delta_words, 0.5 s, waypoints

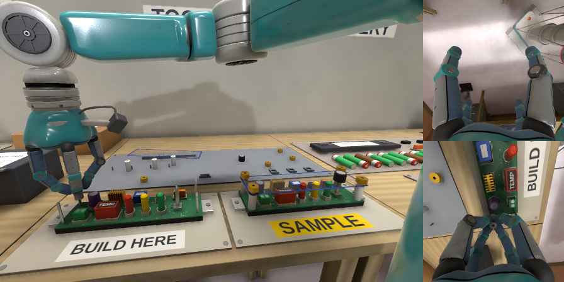R -225 156 259, -1 100 0, -74 -1 -68, 6, tips 0 -10 122, 10 0 122, 0 9 122, -10 0 123. L -446 -88 -215, 0 100 0, 70 0 72, 126, tips 0 73 123, 73 0 123, 0 -73 123, -73 0 123. Base. Head -46 17. Camera 1060, 0 29 96, 100 0 0

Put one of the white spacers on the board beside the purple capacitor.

R down 13 close 6t500515491i478498485m500479486r522498485 L right 0 B500500500
